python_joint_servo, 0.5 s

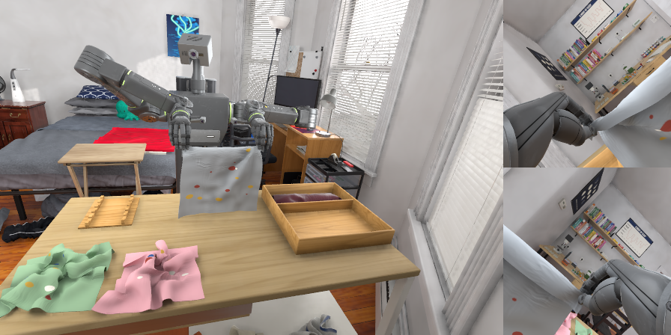R joints 131 30 -119 133 38 -81 115, 507 -64 255, 58 0 -81, 81 0 58, 0, tips 13 34 103, 18 44 105, 6 47 105, -11 39 102, -23 41 92. L joints 95 62 -82 140 29 -81 81, 507 178 257, 58 0 -81, -81 0 -58, 0, tips 14 -35 104, 18 -45 106, 8 -46 105, -11 -39 102, -23 -40 92. Torso joints 633. Base. Camera 1273 -71 499, -89 26 -37, 25 96 8
right.servo_j([2.282, 0.523, -2.078, 2.326, 0.671, -1.414, 2.013])
right.gripper.move(0.000)
right.move_thumb(0.013, 0.034, 0.103)
right.move_index(0.018, 0.044, 0.105)
right.move_middle(0.006, 0.047, 0.105)
right.move_ring(-0.011, 0.039, 0.102)
right.move_little(-0.023, 0.041, 0.092)
left.servo_j([1.651, 1.080, -1.438, 2.444, 0.504, -1.418, 1.413])
left.gripper.move(0.000)
left.move_thumb(0.014, -0.035, 0.104)
left.move_index(0.018, -0.045, 0.106)
left.move_middle(0.008, -0.046, 0.105)
left.move_ring(-0.011, -0.039, 0.102)
left.move_little(-0.023, -0.040, 0.092)
torso.move(0.633)
base.move(0.000, 0.000, 0.000)

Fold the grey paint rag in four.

right.servo_j([2.317, 0.513, -2.110, 2.340, 0.680, -1.402, 2.042])
right.move_thumb(0.019, 0.069, 0.080)
right.move_index(0.016, 0.023, 0.093)
right.move_middle(0.004, 0.036, 0.100)
left.servo_j([1.679, 1.089, -1.475, 2.460, 0.490, -1.418, 1.432])
left.gripper.move(0.001)
left.move_thumb(0.019, -0.072, 0.079)
left.move_index(0.015, -0.020, 0.093)
left.move_middle(0.004, -0.035, 0.099)
